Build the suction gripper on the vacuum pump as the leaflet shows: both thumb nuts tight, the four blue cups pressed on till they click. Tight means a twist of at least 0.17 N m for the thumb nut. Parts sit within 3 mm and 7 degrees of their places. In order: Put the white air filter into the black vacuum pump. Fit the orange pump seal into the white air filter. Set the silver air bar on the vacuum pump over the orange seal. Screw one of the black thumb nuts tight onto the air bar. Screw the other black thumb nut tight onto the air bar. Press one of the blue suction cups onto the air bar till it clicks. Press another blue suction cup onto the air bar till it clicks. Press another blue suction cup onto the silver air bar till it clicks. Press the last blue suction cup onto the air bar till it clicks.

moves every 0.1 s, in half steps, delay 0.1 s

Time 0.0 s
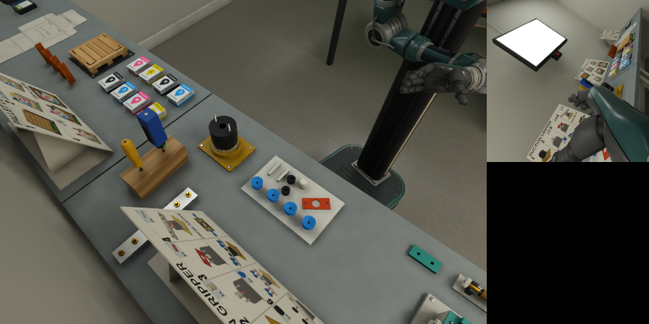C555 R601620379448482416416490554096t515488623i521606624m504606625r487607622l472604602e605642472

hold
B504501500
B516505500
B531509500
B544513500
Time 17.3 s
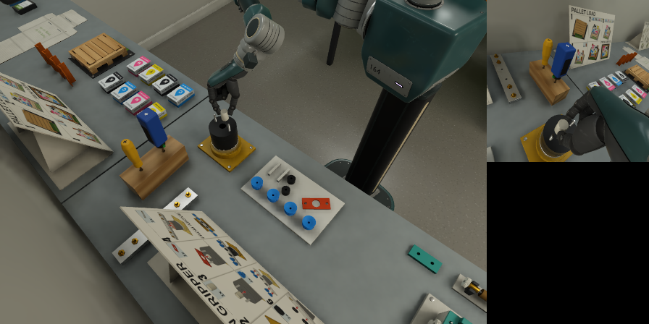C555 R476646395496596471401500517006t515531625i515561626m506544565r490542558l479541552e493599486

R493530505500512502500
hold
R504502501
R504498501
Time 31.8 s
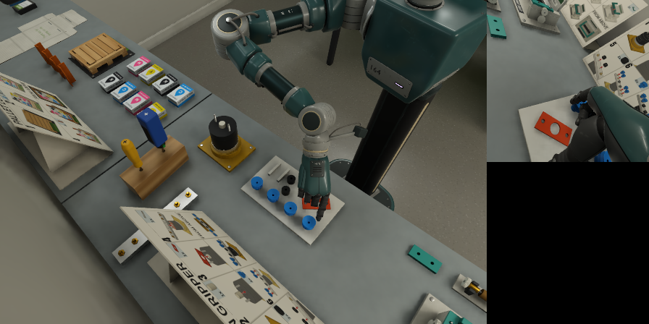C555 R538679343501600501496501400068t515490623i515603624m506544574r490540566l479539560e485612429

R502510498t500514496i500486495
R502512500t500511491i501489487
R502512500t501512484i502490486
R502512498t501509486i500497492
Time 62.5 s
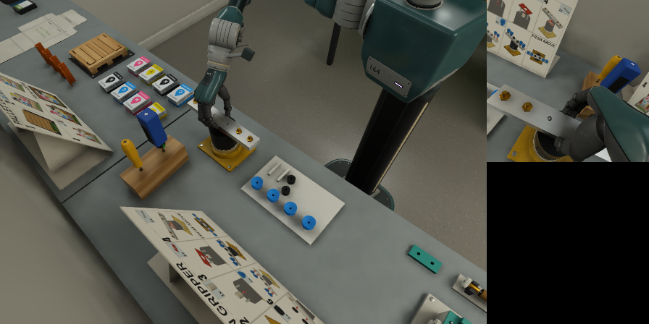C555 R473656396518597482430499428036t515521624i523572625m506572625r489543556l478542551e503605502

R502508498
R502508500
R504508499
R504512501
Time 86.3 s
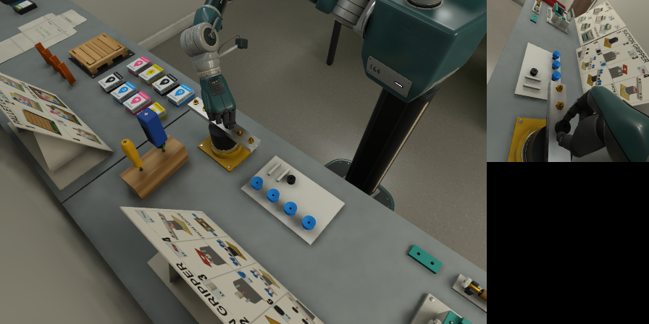C555 R480653390500600501533501406009t515529624i515562625m506545563r490543556l478542551e495585485

hold
hold
R502496498500488502500t501511497i502489497
R502496498500472502500t500504499i500496499e489522491
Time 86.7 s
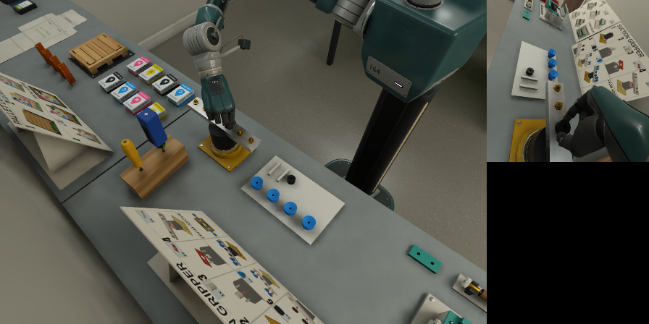C555 R480653390500600501531501405009t515529624i515562625m506545563r490543556l478542551e495585486

R502496498500438502500t500499500i500501500
R504496499500408500500t499499500
R504498499500390500500t499498500i500501500
R506500499502386498500t499498500i500502500
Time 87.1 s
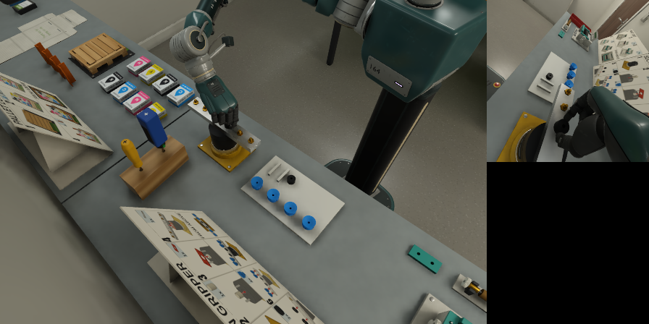C555 R479653390499600500570501429013t516527625i515564626m506545563r490543556l478542551e491588480

R506502501502384498500t499496500i500506500m500500502r500499501l500499501
R506500501502384500500t500497500i500506499m500501504r500500503e479498395
R506500501502386500500i500504500m500499507r500499504l501498505e490486404
R506500501502386500500i500501500m500500506r500497504l501499504
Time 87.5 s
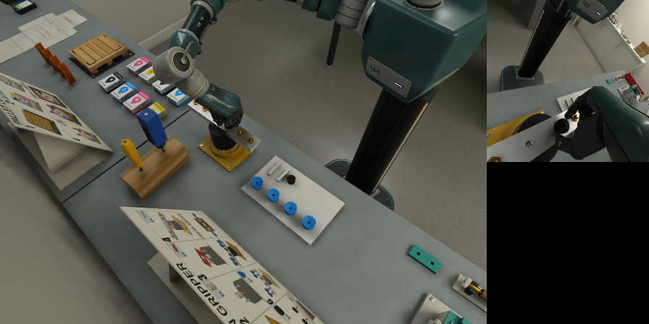C555 R479653390499600500600501500019t515523624i515570625m506545566r490542558l478541552e486590461

R504500502502386500500m500499504r500497504l501499506e500488423
R504502502502386500500m500500502r500498504
R504500502502386500500m500500502r500500502l500499504e507478446
R504500501502386502500t500501500m500500502r500500502l500500502e512462453
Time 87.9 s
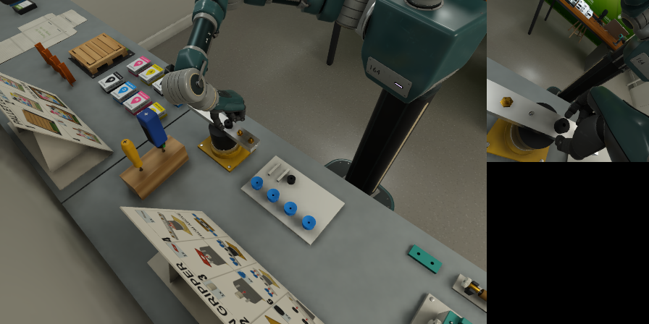C555 R480653390500600499571501570019t515523624i515570626m506544571r490539563l479539558e485587446

R502498502502386502500l500500501e516452468
R502500502502388502500m500500502r500500502
R502500502502388502500r500501501
R502500500502388500500m500500501r500501501e506478519
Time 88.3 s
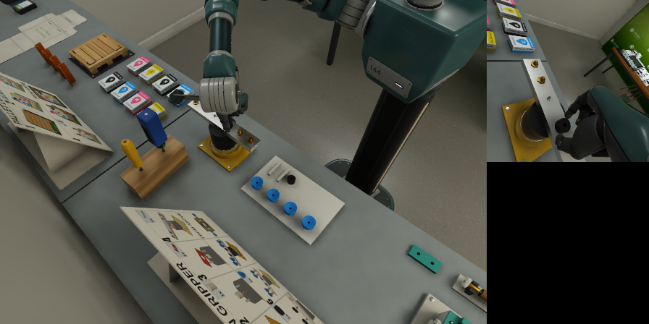C555 R480653390500600500500500600018t515524624i515570626m507544573r490539565l478539559e488579440

R502498500502388500500
R502498500502388500500
R502500500500388500500
R502498500500388500500
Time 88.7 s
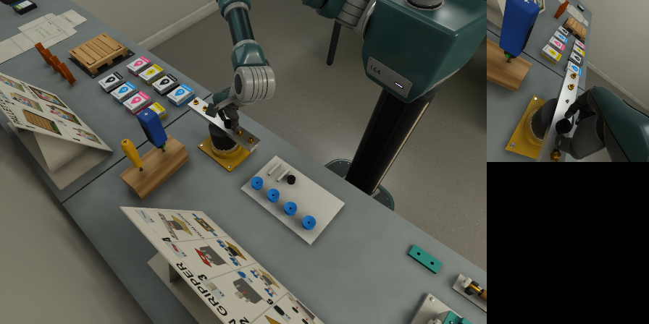C555 R479653390500600501430499571018t515524624i515570626m507544574r490540566l478539560e489575446

R502498500500388500500
R502498500498388500500
R502500500498388500500
R502498498498388500500
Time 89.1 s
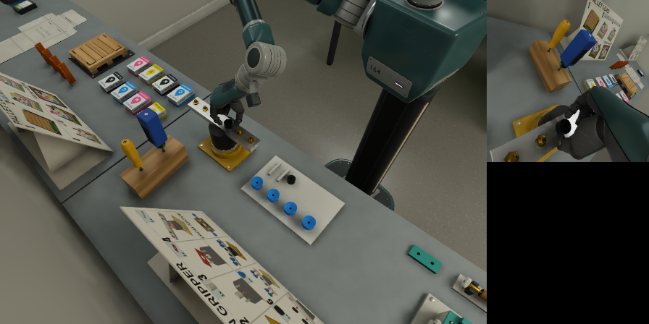C555 R479653390500600501400500501018t515524624i515570626m507544574r490540566l478539560e490577464

R502498498498388500500
R500498498498392500500
R500498500498402502500
R500498498498412500500
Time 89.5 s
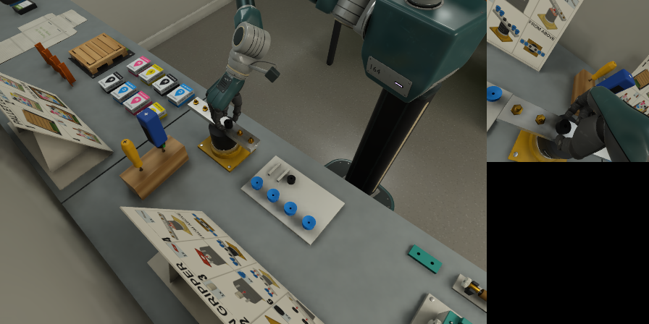C555 R479653390500600501427501432018t515524624i515570626m507544574r490540566l478539560e495585486

R500500498498426500500e514514530
R500498498498454500500
hold
hold
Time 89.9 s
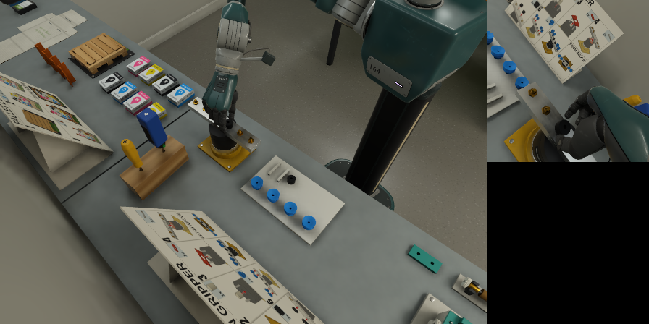C555 R479653390499600501463500407018t515524624i515570626m507544574r490540566l478539560e498588492

hold
Rt500503500i500496500
R502500500t500505500i500494500
hold
R502500500t500505500i500494500
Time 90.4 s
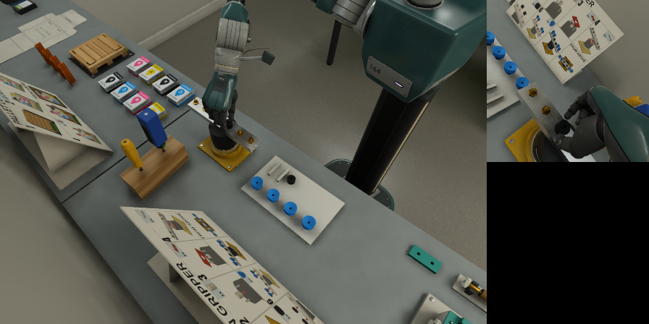C555 R479653390499600501462500407014t515526624i515567626m507544574r490540566l478539560e498588493

Rt500499500i500494500
Ri500496500
Rt500506498i501494498
R502500500t501513496i502490496m500500497r500500497l501500497
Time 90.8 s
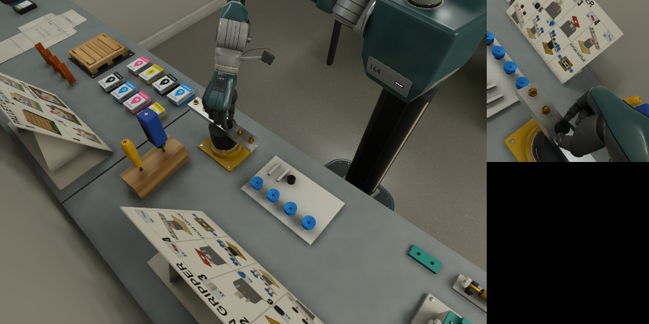C555 R479653390499600500462500407012t515527625i515563626m507544574r490540566l478539560e498588493

R502500500500506500500t501517495i502487495e499512504
R504500501500526500500m500500497r500500497e498514502
R504500501500550500500t501515496i502487496m500500497r500500497l501500498
R502500500500574500500m500500497l501500498e485514478
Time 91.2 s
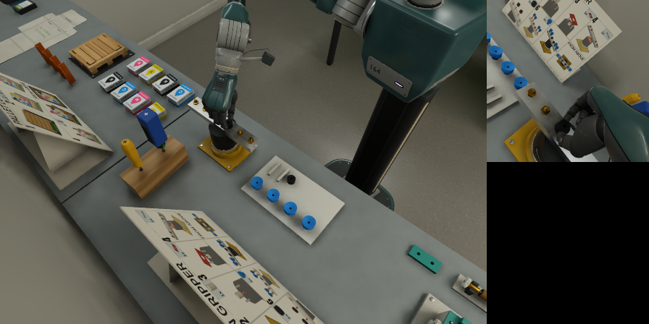C555 R479653390499600500456500410009t515529624i515562625m507544571r490540563l479539557e498590493

R502500500500590500500m500500497r500500497l500500498e473518456
R502500500500604500500m500500497r500500497l500500498
R502500498500612500500
R504500499502618500500m500500497r500501497l500501498e462468384
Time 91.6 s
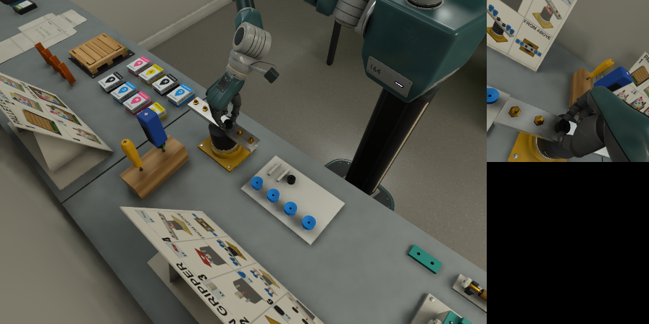C555 R479653391500600500414500449009t515530624i516562625m507544567r490540560l479539554e493591485

R504500499502620500500e469464377
R504500501502620500500t503514496m500500497l500501498e479472380
R504500501502620500500e490468388
R504500499502620498500m500501498r500501499l500501499e504454394
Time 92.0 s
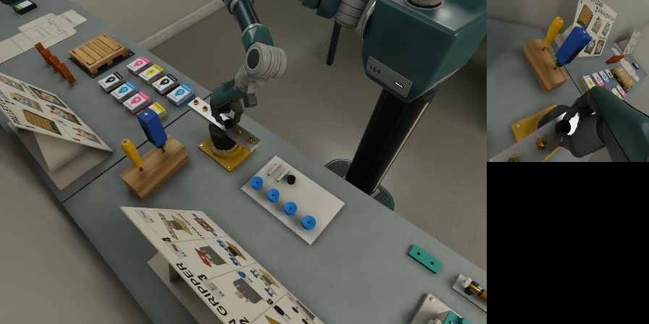C555 R479653391500600499404500528009t514529624i516562625m507544564r490541557l479540552e487585462

R504500499502622500500e510456407
R504500499502622500500e512468425
R504500499500622498500r499502500e509484445
R504500499498620498500
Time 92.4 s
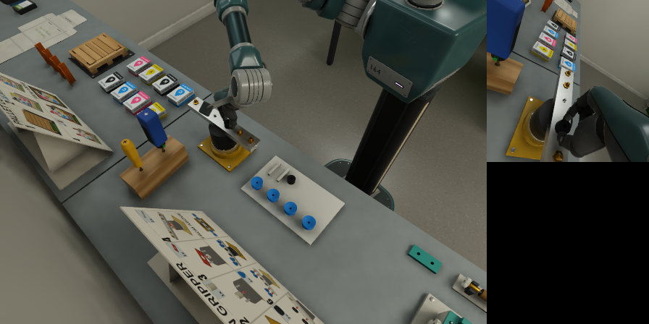C555 R479653391499600501456499590009t514530624i516562625m507545562r490541556l478541551e488578444

R504498499498620500500
R502498496498620500500e492522501
R502498496498620498500
R502498496498620500500
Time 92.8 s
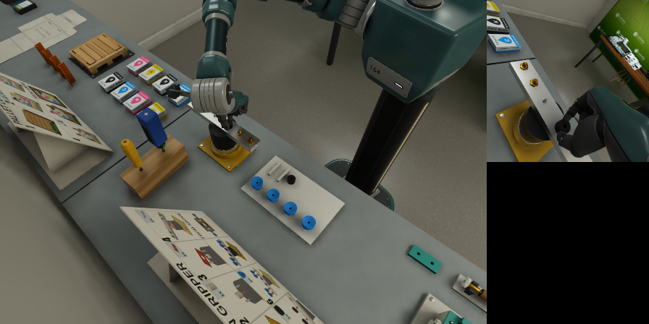C555 R479653391499600501536500593009t515530624i516563625m507545562r490543556l478541551e487580440

R502498498498620500500
R502498498498620500500
R502498498498620500500
R500498498498620500500
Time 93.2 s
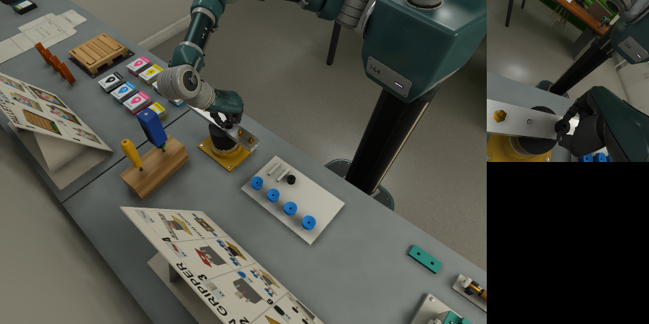C555 R480653390499600501593501537009t515530624i516563626m507545562r490543556l478541551e486583449

R500496498500620500500
R500496498500620500500
R500498500500620500500e526512608
R502498500498618502500
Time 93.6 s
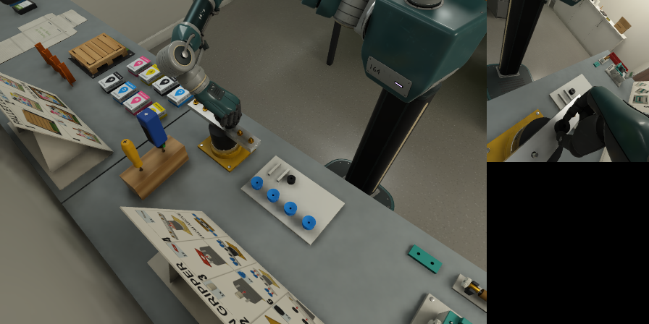C555 R479653390500600502590501456009t516530624i516563626m507545562r490543556l478541551e488584468

R502498500498618502500
R502496498498586500500
R502496498498542500500
Rt503513496i502486495r500500499
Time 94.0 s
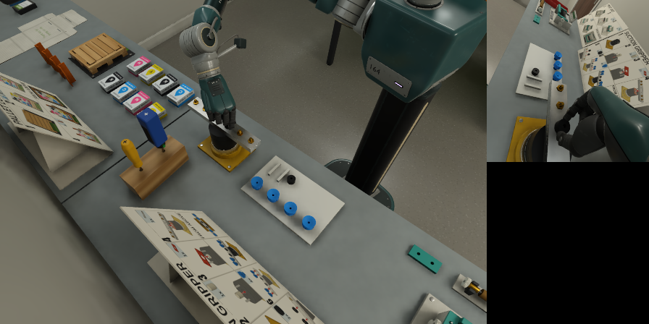C555 R479653390500600501535501406009t515530624i516563626m507545562r490543556l478541551e495584485

hold
hold
R504496501500488500500t501509498i501491498e494520499
R504496501500472500500t500502500i500498500
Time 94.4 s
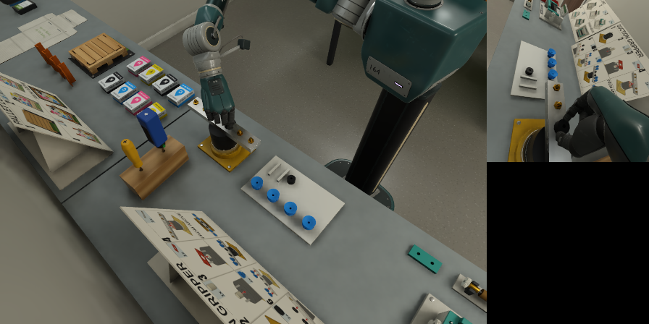C555 R479653390500600500531500405010t517529624i516562625m507545562r490543556l478541551e496584486

R504498501500438500500t500499500i500501500
R504498499500408502500i500501500
R504500499500390500500t499498499i500501499
R504500499502388500500t499497500i500502500
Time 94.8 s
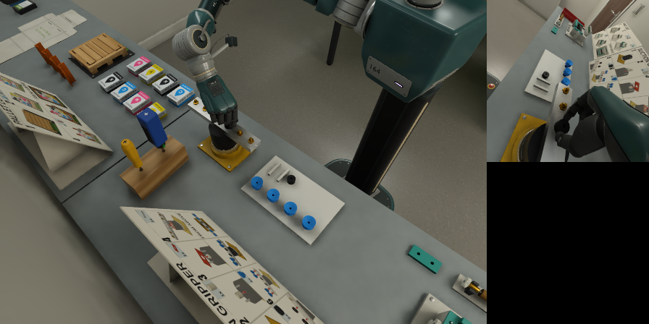C555 R479653390499600500564501423012t517528624i516565626m507545562r490543556l478541551e491588480

R506500499502386500500t499496500i500503500
R506500501500386500500t500498500
R504500501500386500500t500499500i500503500m500499505r500498503l500499504e488490402
R504500501502388502500t499500500m500499506r500498506l500499503
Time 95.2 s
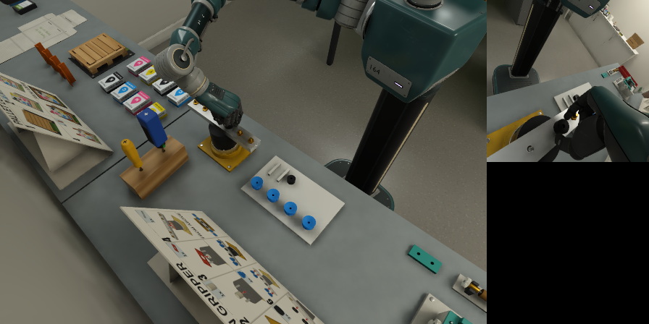C555 R480653390500600500600500491017t516524624i516568626m507545562r490543556l478541551e486589461

R502500500502388502500m500500506r500499504l501498506
R504500502502386502500m499500506r500500502l500500503
R502500502502386502500i499500499m499499505r500500502l500500503e507478446
R502500500502386502500m500499504l500500502e514456453
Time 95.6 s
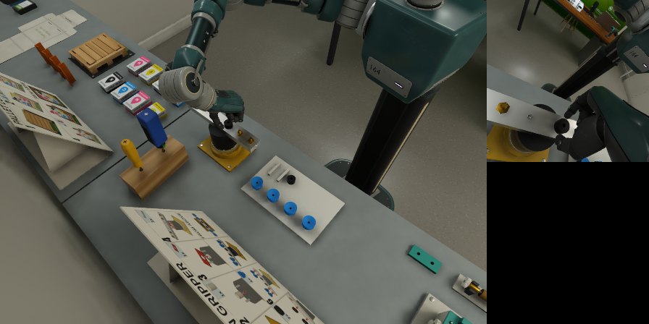C555 R480653390500600499577500563018t515524624i516570626m507545570r490541561l478540556e485587446

R502500500502388502500i499500500m500500502r500500502e516450466
R502500502502388502500r500500502l501500501
R502500502500388502500m500500501r500500502l501500501
R502498502500386500500r500500502e505480521
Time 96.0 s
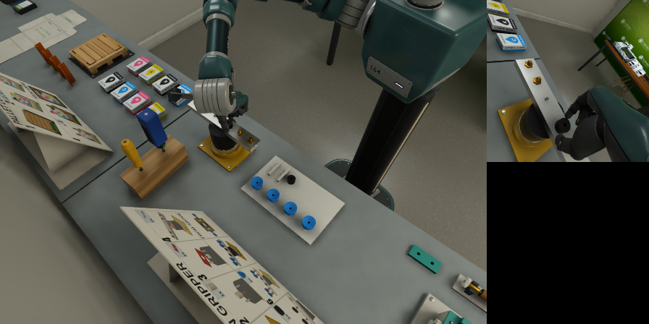C555 R480653390500600500510500599018t515524624i515570625m506544573r490541563l478540558e487579440

R502498500500388500500
R502498500500388502500r500499501e506480547
R502500500500388502500r500499501
R502498500500388500500e501506585
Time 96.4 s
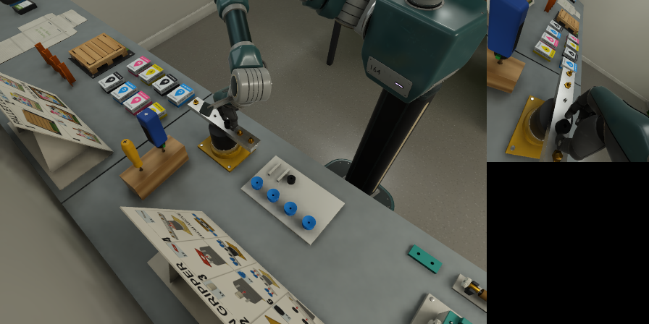C555 R479653391500600500437500578018t515524624i515570626m506543574r490541565l479540559e489575446

R502500500500388500500
R500500498500388500500
R502498498500388500500
R502498498500388500500
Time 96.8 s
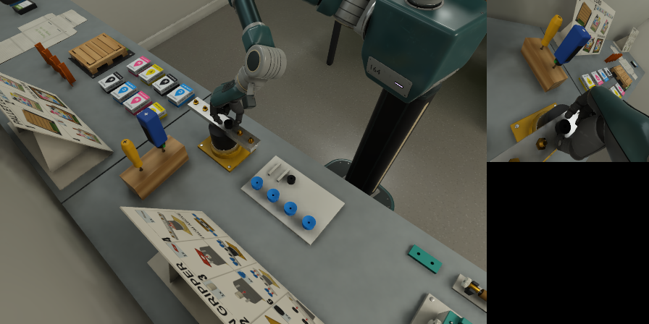C555 R479653391500600501401500510018t515524624i515570626m506543574r490540566l479540559e490577465

R502498500498390500500
R500498500498396500500
R500498498498404500500
R500498498498412500500e524522551
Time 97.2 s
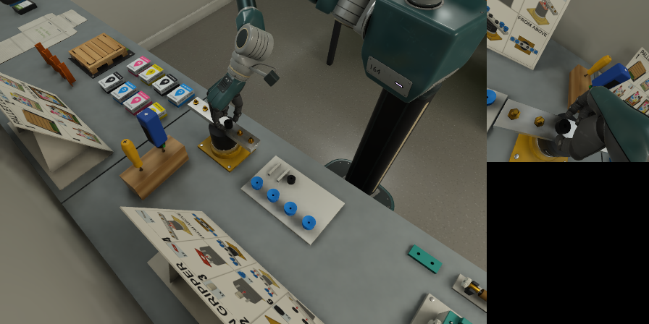C555 R479653391500600502421501439018t515524624i515570626m506543574r490540566l479540559e495585486

R500498498498424500500
R500496498496452499500
hold
hold
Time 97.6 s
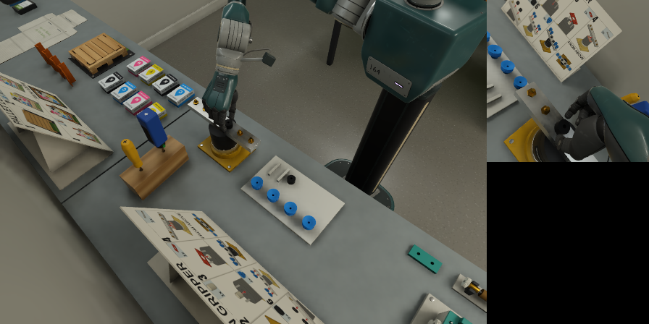C555 R479653390499600501461500408018t515524624i515570626m506543574r490540566l479540559e498588493

hold
R502500500t500504500i500494500
R504502501500504500500
R504502501500522500500i500494500e498510500
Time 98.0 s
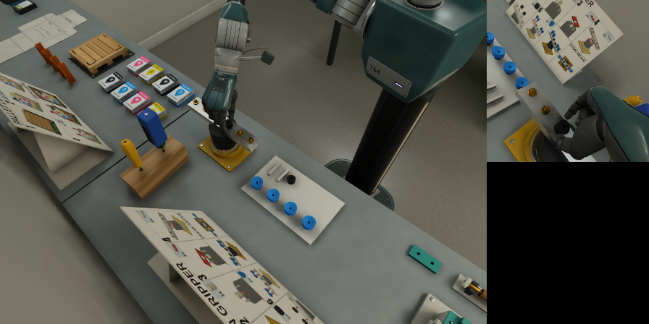C555 R479653390499600500462500407014t515526624i515567626m506543574r490540566l479540559e498589493

R504502499502546498500t500503500i501494500
R504500499502572500500t500503500i501494500e482518480
R504500499500590500500t500502500i501495499e475518462
R504502501500604500500t501508498i501491497m500500498r500501498l500500499
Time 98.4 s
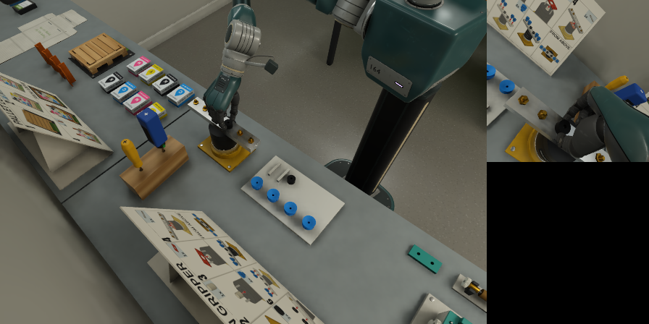C555 R479653390500600501432500427011t514527624i516563626m506543574r490540566l479540559e497590491

R504502501500612500500t503513497i502486495m500500497r500500497l500500497
R504500501502618500500t503513496i502486495m500500497r500500497
R504500501502620500500t503515496i502484495m500500497r500500497e470466375
R506500499504620501500i502485495m500500497r500500497l501501498
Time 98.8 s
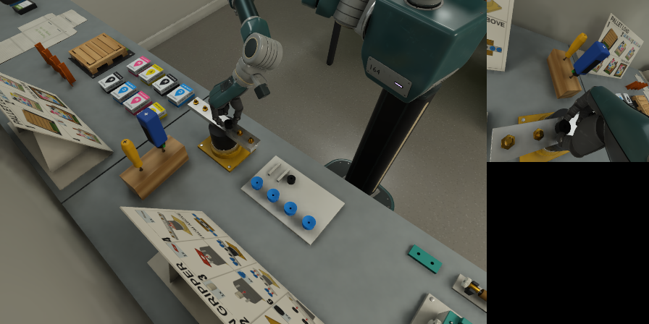C555 R479653391500600499400500496009t515529624i516562626m506544571r490540563l478540556e490589475

R506500499504620501500m500500497l501501498e489466382
R506500499502620500500m500500497r500500497l501501498e502458393
R506498499502620500500m500500497l500500498e510456407
R506500499502620498500e512468423
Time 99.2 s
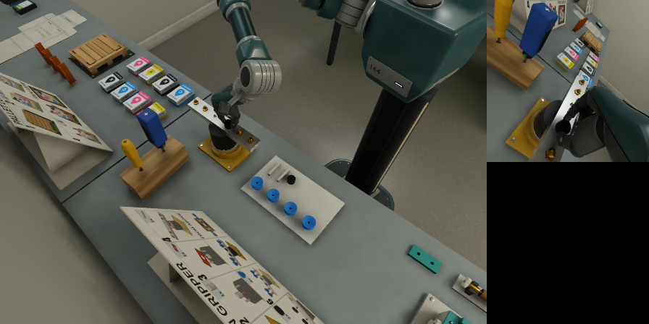C555 R479653391499600499429500570009t515529624i515562626m507544567r490540560l479541554e487581452

R504500499500622498500m500500497r500501498l500500498e509484443
R504498499500622498500
R504498497500620498500
R504498497500620498500t502514496m500501498r500501499l500501499e492522497
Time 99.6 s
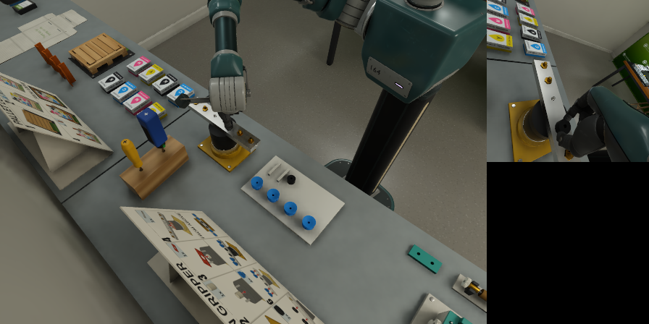C555 R479653391499600500504500600009t515529624i515562626m507544564r490541557l479541552e488578440

R504498497498620500500
R504498497498620500500
R502498496498620500500r499501499
R502498496498620500500
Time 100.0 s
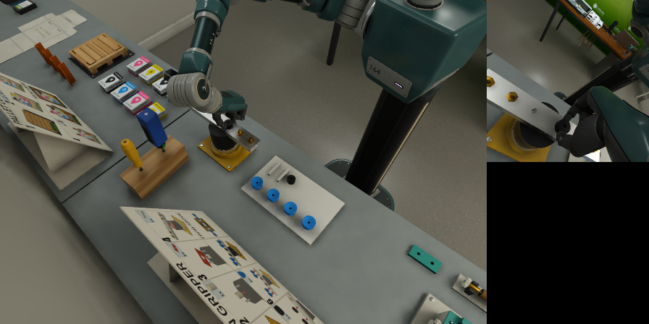C555 R480654391499600501576500565009t516529624i515562626m507545563r490542557l478542551e487582443

R502496498500620500500
R502496498498618500500
R500496498498618500500
R500496498498620500500
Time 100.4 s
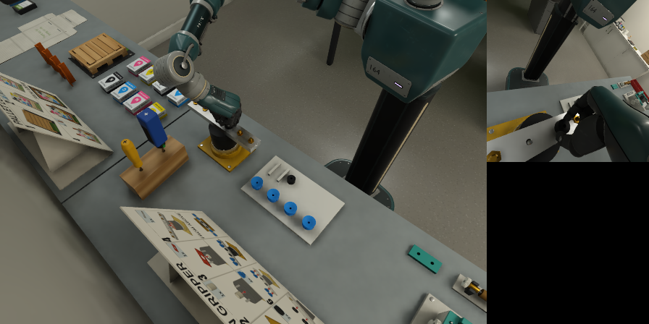C555 R480654390499600501599501488009t517529624i515562626m507545563r490542556l478542551e486584457

R502496498500620500500e525512606
R502496500500620500500
R500496500498618500500e536508595
R502496498498590500500
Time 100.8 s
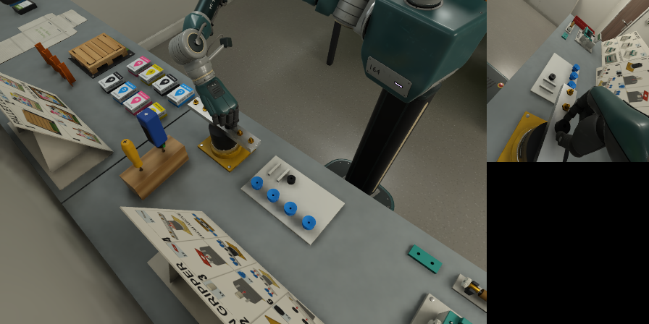C555 R479654390500600501558501418009t516529624i515562626m507545563r490542556l478542551e491586478

R502496498498546502500
hold
hold
R504496499500498500500t499513496
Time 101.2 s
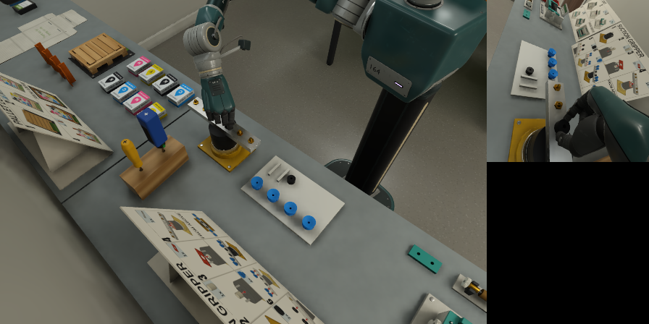C555 R479654390499600500531501405009t516529624i515562626m507545563r490542556l478542551e495585486

R504496499500488500500t500507498i501493498
R502496498500472500500t501500500i500501500e489522491
R502496500500440500500t500499500
R504498501500408500500t499499500i500502500
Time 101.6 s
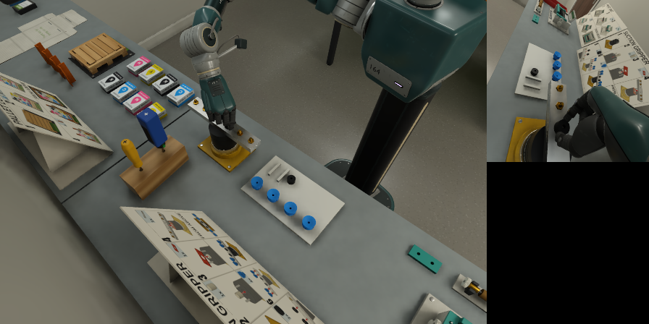C555 R479653390499600500542500409012t517527624i515563626m507545563r490542556l478542551e494587485

R504500499502390500500t499498500i500502500
R506502499502386500500t500497500i500503500
R506500501500386500500t499495500i500506500m500500502r500498503l500500502
R506500501500386500500t499498500i500504500m500498507r500498506l500499503e480498401
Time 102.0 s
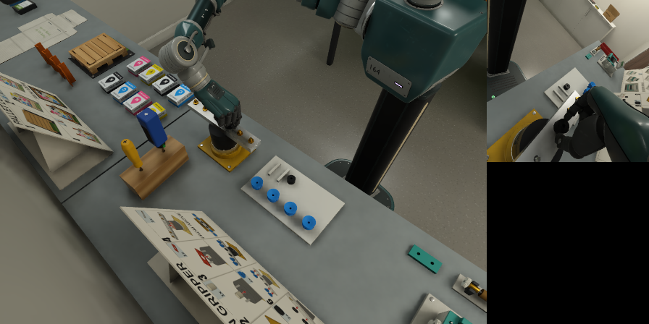C555 R479653390499600500593501462016t516525624i515567626m507545563r490542556l478542551e488590471

R504500501502388500500m500499509r500498506l501497504e489486400
R504500501502388502500m500499507r500500503l501498505
R504500502502386502500m499500505r500500502l500500503
R504502502502386502500r500500502l500500503e502488434
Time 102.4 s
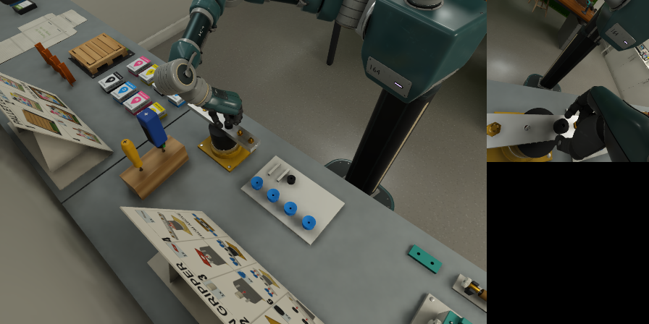C555 R480653390500600499592501538018t516523624i515570626m507543572r490540562l479539557e485588452

R502502502504386502500e507476442
R502500500502386502500r500500502e514458453
R502498502502386502500r500500502l501500501e516452468
R502498502502388502500
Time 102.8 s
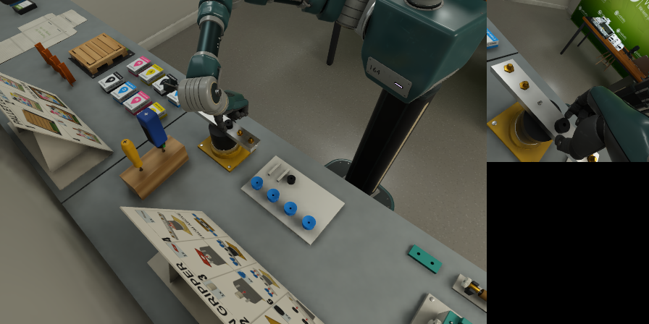C555 R480654390500600500538500593018t516523624i515570626m506543574r490540565l478539559e486584442

R502498502502388502500
R502500502500388500500e505480521
R500500500500388500500
R502500500500388502500
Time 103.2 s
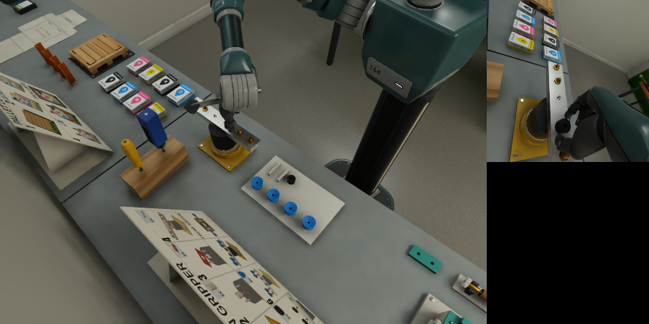C555 R479653391500600500462500592018t516523624i515570626m506543574r490540566l479539559e488577442

R502500500500388502500
R502498500500388500500
R502498500500388500500
R502498498500388500500
